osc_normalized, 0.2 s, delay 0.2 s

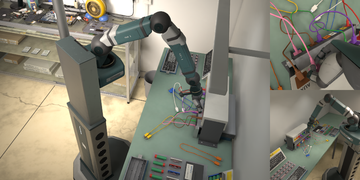R 375 -482 152, -17 -72 -67, 60 46 -65, 0, tips 20 36 107, 19 55 108, 7 44 63. Base. Camera -527 -981 1255, 46 56 -69, 77 -64 0

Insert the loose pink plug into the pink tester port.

[0.011, -0.015, -0.003, 0.000, 0.000, 0.000, 1.00, 0.000, 0.000, 0.000, 0.000, 0.000, 0.000, 0.000, 0.000, 0.000, 0.000, 0.000, 0.000]
